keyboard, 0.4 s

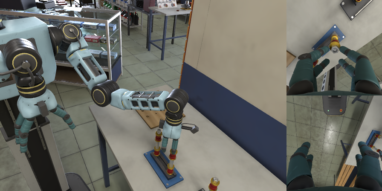R -252 410 407, 0 100 0, 74 0 67, 112, tips 19 -66 131, 19 66 131, -19 66 131, -19 -66 131. L 125 617 550, 0 100 0, -25 0 -97, 24, tips 19 20 131, 19 -20 131, -19 -20 131, -19 20 131. Base. Camera 802, 2 57 82, 100 -3 0

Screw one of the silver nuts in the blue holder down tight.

L> d1 s7 q20 x12 thumb 0 -7 0 index 0 5 0 middle 0 5 0 ring 0 -5 0
